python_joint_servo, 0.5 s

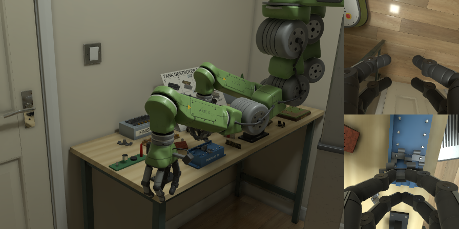R joints -46 -16 63 65 116 146 -5, 372 77 118, 7 -6 -100, -99 15 -7, 6, tips 18 -12 146, 18 10 146, -18 5 145, -18 -5 145. L joints 60 -19 73 57 58 -145 -97, 283 545 135, 0 0 -100, 10 100 0, 29, tips 18 22 146, 18 -23 147, -18 -22 146, -18 22 146. Torso joints 752. Base. Camera -133 1305 658, 43 -84 -33, -88 -47 3
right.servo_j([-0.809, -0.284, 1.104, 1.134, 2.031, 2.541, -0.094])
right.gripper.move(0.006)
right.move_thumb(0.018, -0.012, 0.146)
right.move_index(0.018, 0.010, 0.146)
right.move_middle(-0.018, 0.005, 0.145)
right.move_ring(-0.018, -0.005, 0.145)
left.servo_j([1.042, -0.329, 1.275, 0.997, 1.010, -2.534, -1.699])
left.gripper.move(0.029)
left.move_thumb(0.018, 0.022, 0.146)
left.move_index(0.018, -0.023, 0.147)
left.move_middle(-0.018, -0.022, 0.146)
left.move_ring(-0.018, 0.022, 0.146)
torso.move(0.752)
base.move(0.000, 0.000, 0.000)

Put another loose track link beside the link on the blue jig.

right.servo_j([-0.842, -0.214, 0.962, 1.166, 2.083, 2.481, 0.119])
right.gripper.move(0.000)
right.move_thumb(0.018, 0.005, 0.137)
right.move_index(0.018, -0.013, 0.134)
right.move_middle(-0.018, -0.016, 0.133)
right.move_ring(-0.018, 0.016, 0.133)
left.servo_j([1.043, -0.330, 1.276, 0.997, 1.011, -2.535, -1.699])
left.move_thumb(0.018, 0.021, 0.146)
left.move_index(0.018, -0.022, 0.147)
